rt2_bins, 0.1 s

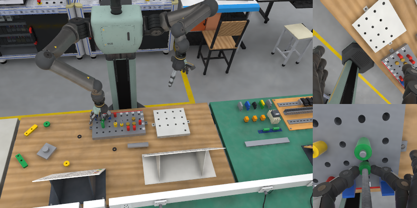R 449 -143 64, 0 0 -100, 0 -100 0, 15, tips 0 -17 144, 23 81 144, 0 16 146, -23 78 145. L 405 329 354, 0 0 -100, 72 -69 0, 126, tips 0 76 145, 23 -74 147, 0 -74 147, -23 -74 147. Base. Camera 1440 21 1379, -63 12 -77, 13 99 4

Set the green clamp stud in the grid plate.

0 128 128 127 126 129 128 254 128 128 128 128 128 128 128 128 128 128 128 128 128 128 128 128 128 128 0 128 128 128 128 128 128 128 128 128 128 128 128 128 128 128
